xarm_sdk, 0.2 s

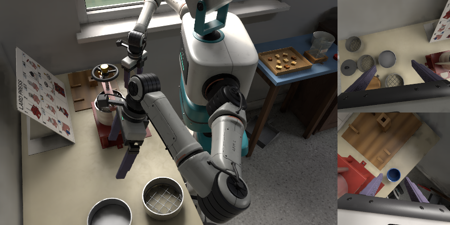R 337 -290 85, 11 -9 -99, -65 -76 0, 80. L 369 309 312, 34 7 -94, 21 -98 0, 128. Base. Camera 284 798 997, -8 -69 -72, -100 8 4
right.set_servo_cartesian([336.6, -290.2, 84.8, 180.0, -8.0, -40.4])
right.set_gripper_position(529)
left.set_servo_cartesian([368.9, 308.7, 311.9, 179.9, -20.1, 12.1])
left.set_gripper_position(850)
base.move(0.0, 0.0, 0.0)

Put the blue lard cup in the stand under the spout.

right.set_servo_cartesian([338.0, -290.9, 72.8, 180.0, -7.9, -40.4])
left.set_servo_cartesian([368.8, 308.7, 311.9, 179.9, -20.1, 12.1])
